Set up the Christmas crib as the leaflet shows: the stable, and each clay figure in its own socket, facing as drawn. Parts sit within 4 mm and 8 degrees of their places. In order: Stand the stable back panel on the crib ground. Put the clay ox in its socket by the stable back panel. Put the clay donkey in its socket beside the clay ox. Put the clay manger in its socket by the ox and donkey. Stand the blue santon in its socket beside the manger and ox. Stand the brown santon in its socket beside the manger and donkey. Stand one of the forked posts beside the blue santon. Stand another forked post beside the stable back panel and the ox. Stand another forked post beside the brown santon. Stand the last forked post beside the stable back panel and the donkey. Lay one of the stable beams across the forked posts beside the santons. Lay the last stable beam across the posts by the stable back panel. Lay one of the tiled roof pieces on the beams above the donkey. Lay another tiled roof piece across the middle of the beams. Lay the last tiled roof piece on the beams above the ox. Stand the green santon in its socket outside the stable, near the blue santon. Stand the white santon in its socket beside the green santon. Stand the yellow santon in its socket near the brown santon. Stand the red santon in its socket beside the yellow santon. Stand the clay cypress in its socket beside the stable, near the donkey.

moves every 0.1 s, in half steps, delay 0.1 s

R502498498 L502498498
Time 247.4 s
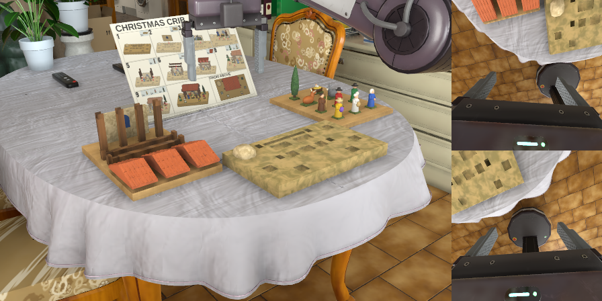C524 R601559484500600500595500531110e669523427 L499552445500600500595500531110e556523381

B502500501
B506501503
B512503506
B519504508
B525505511
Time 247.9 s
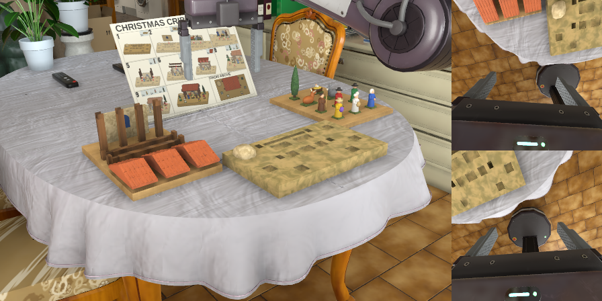C524 R598558486500600500595500532110e666523429 L497552446500600500595500532110e555523383

B530506514
B534507516
B539508518
B543509520
B545509521
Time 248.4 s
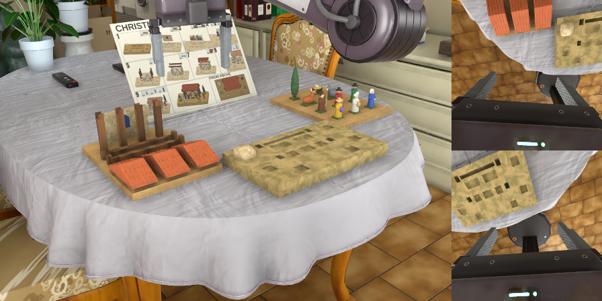C524 R581559500500600500593500538110e655523447 L483552455500600500593500538110e546523394

B548510522
B550510524
B551511524
B551511524
B551511524
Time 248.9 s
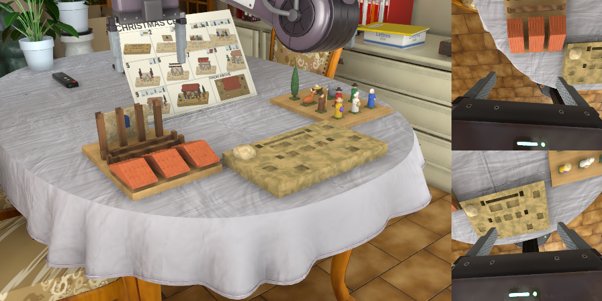C524 R556559520500600500589500546110e634523472 L462553466500600500589500546110e530523410

B550510523
B548509522
B545509521
B541509520
B538508518
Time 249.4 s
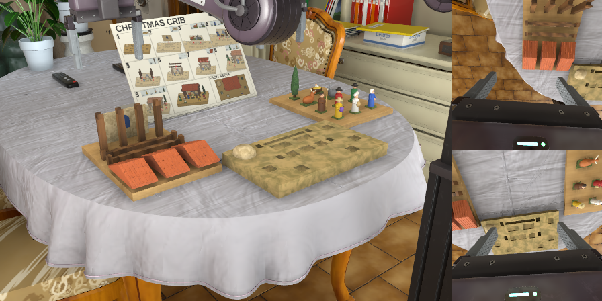C524 R530559536500600500584500554110e612523495 L441553474500600500584500554110e514523424

B534507516
B528506513
B523504511
B518503508
B512502505
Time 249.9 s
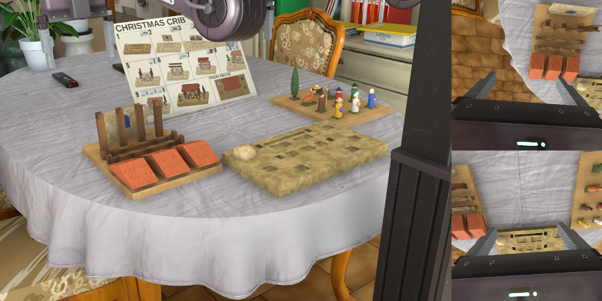C524 R513559544500600500581500558110e596523509 L428553478500600500581500558110e502523433

hold
hold
hold
hold
hold
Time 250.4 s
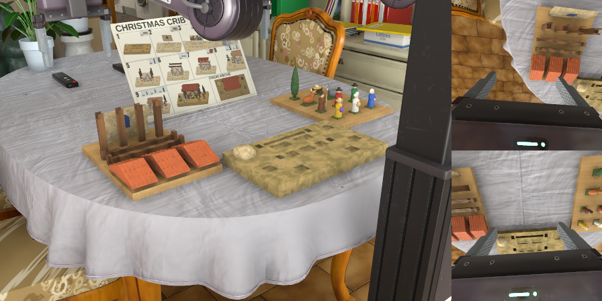C524 R512558545500600500581500558110e594523511 L427552478500600500581500558110e500523434

hold
hold
hold
hold
hold
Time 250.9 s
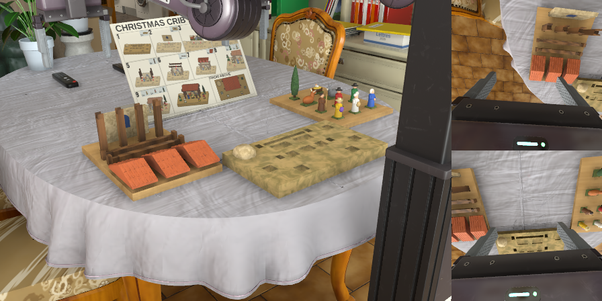C524 R511559545500600500581500558110e593523512 L426553478500600500581500558110e500523434

R522514516500500500460 L504504511506490501460
R541530534500500500460 L504512525511480504460e506502511
R557540547500500500460 L506516534515474507460e515504519
R566546554 L506518536517472507500e529506530
R569550557500500502461 L506520538517470507500
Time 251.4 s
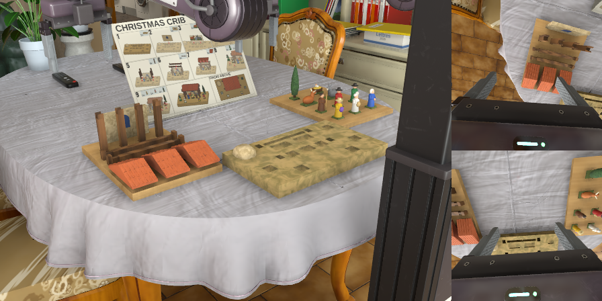C524 R520566553500600500581500558094e598524510 L427556484497600509571496570101e503524437

R570550555 L505522540515468507460
R570550555502502500500 L505522540513466506460
R567550556 L505522540510464504460
R567550556 L507524540506464499460
R568550554 L507526540505466497460
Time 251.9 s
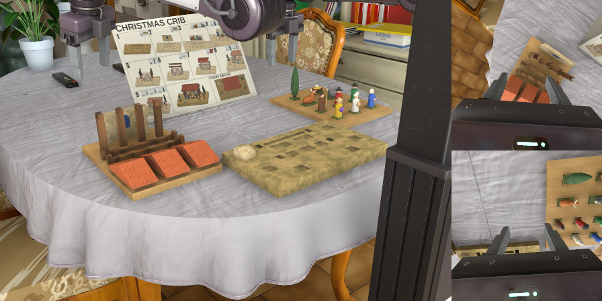C524 R539580569500600500582500558063e605525507 L428562495488598518545489589066e510524445

R568550554 L507524540505466495467
R568550554 L508524538505466493500
R568548554 L510524538505466493500
R562548551 L510524538505464495500
R541546534 L508524538505464495500
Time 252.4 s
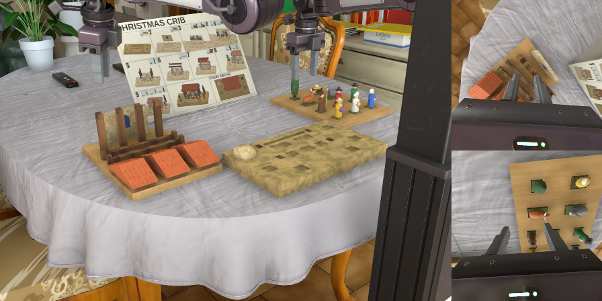C524 R557595585500600500582500558063e605525508 L429570506487597518512483598026e511523453

R522542516500502500500 L506524538505466495500
R508524503 L506524538503466494500
L508524536499466492500
R500498498 L508524534495466491500
L509524532492466490500
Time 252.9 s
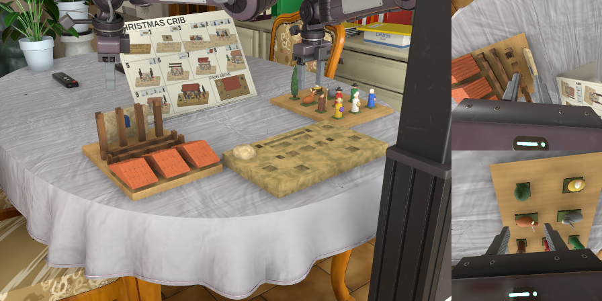C524 R561602588500600499582501557063e604525511 L431577517488598516478482596026e511519465

L509522530490466490500
L507522528488468488500
L507526528488470486500
L508532526488472486500
L507542517494482491500
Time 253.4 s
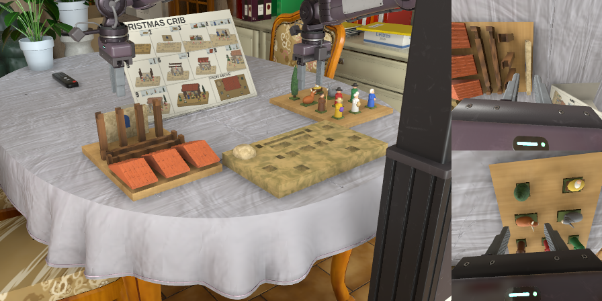C524 R561602588500600500582500557063e605525511 L433585526497600502448497585026e501510477

L505544507499492496500
L504528499
hold
hold
hold
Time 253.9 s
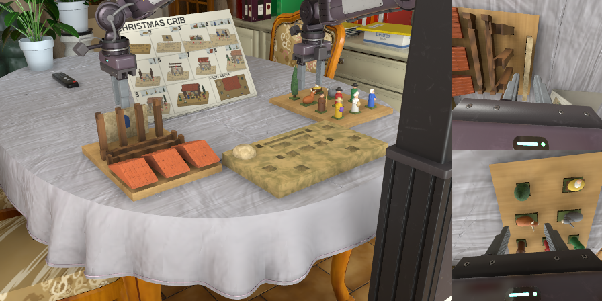C524 R561602588500600500582500557063e605525511 L433593528500600500443500582026e496505481

hold
hold
L503498496
R501496496 L503496494
hold
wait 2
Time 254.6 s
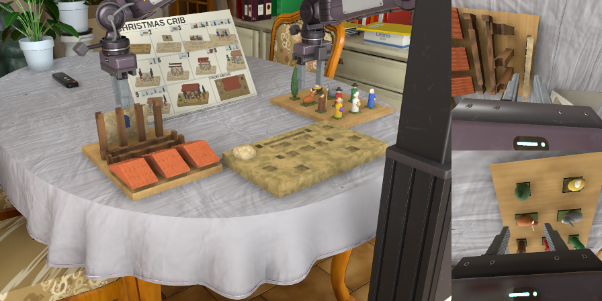C524 R561602588500600500582500557063e605525511 L433593528500600500443500582026e497506481

L499520496
L495540495500498502500
L496538497
L500524500
L503512496
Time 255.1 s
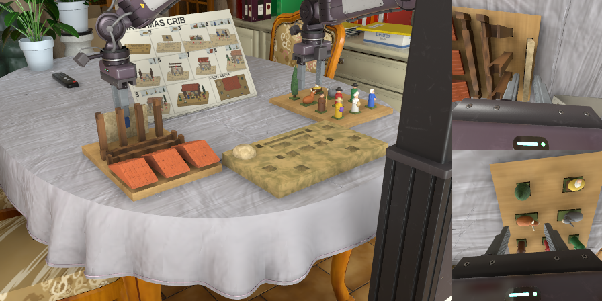C524 R561602588500600500582500557063e605525511 L433599527500600499442500582026e494504481

hold
L503496496
L502496498500500500474
hold
hold
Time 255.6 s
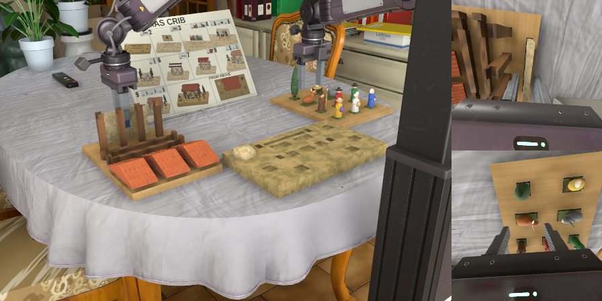C524 R561602588500600500582500557063e605525511 L433601527500600500442500582026e493504481

hold
hold
hold
hold
Le498508487
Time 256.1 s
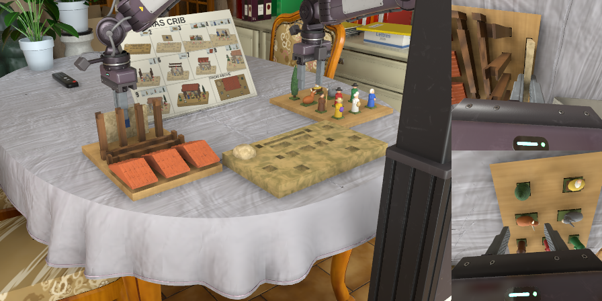C524 R561602588500600500582500557063e605525511 L432601527500600500442500582009e493504481

Le502520476
Le503522472
Le499520471
Le495516473
Le492512474
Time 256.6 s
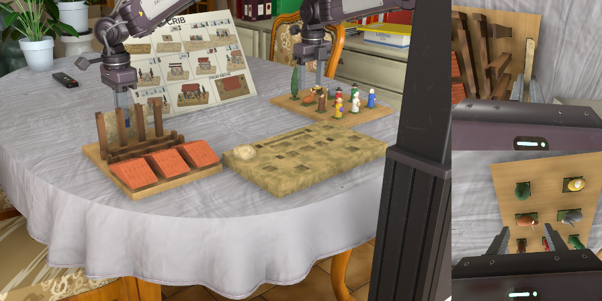C524 R561602588500600500582500557063e605524511 L433601527500600499442500582009e494509475

Le488510476
Le488506478
L502480498
L504454499
L515440507
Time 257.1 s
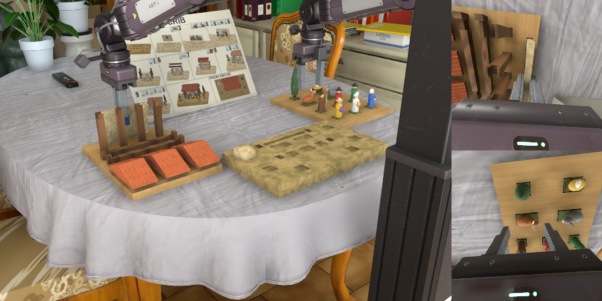C524 R561602588500600500582500557063e605524511 L433598527500600500442500582009e493513467

L532440516
L553454532e517508497
L575474548e519504505
L588490556
L591496559
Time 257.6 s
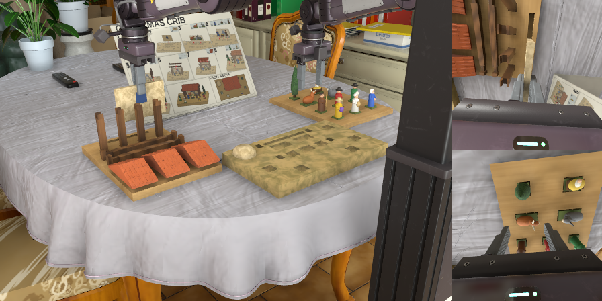C524 R561602588500600500582500557063e605525511 L446587536499600499442500582009e500517465

L594498555
L598496546
L601498526
L605498504
L603498478
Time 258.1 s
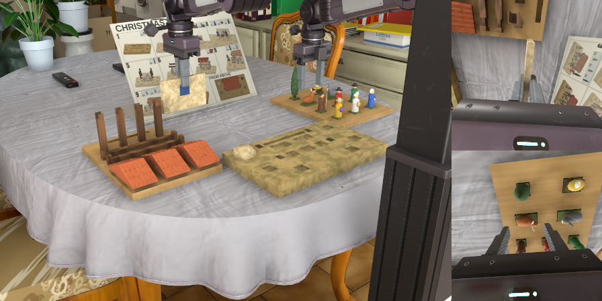C524 R561602588500600500582501557063e605524511 L473587548499600499442500582009e509517468

L599498456
R500498498 L593500443
L592500441
L588500440
L590500439
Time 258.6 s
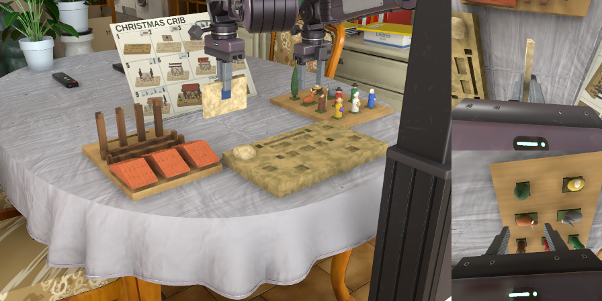C524 R562602588500600500582501557063e605524511 L500587536499600500442500582009e518524451

L590500439
L590500439
L590500439
L590500441
L571510452
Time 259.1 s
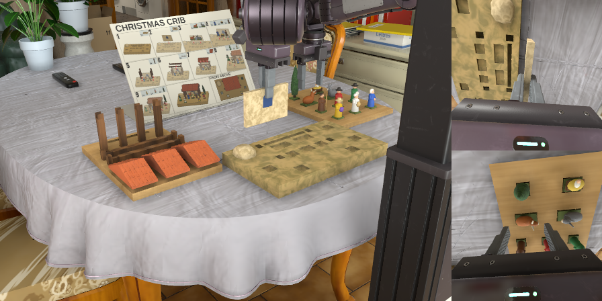C524 R562602588500600500582501557063e604524511 L525587519499600500442500582009e519525434

L542526471
L519526487
L507510495
hold
hold
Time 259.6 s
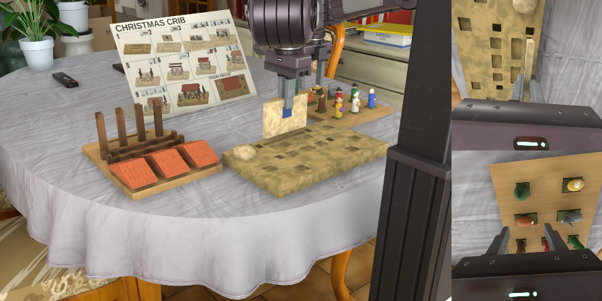C524 R562602588500600500582501557063e604524512 L534591514500600499442500582009e521525430

hold
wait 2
L498500500
hold
L498498498
Le497500493
